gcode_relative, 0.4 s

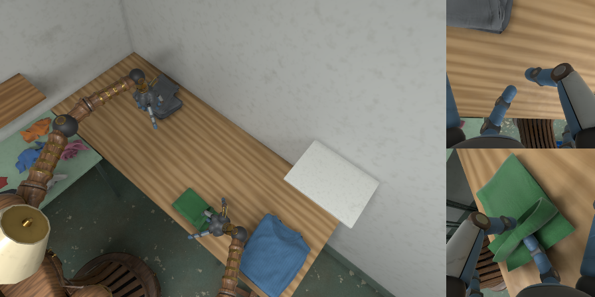R 686 -213 845, 0 77 -64, 1 -64 -77, 23, tips 0 -23 178, 140 0 163, 0 20 177, -140 0 163. L 918 417 1052, 12 -8 -99, 80 -58 14, 28, tips 0 24 179, 146 0 157, 0 -23 178, -146 0 158. Base. Camera 303 -539 2520, 41 28 -87, 65 -76 6

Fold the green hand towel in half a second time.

T1 G91 G1 X0.8 Y3.0 Z3.9 A0.0 B0.0 C0.0 S35.8
T1 M100 (thumb) 0.0 0.9 -0.1
T1 M100 (middle) 0.1 0.7 -0.1
T2 G91 G1 X0.0 Y0.0 Z0.0 A0.0 B0.0 C0.0 S27.8
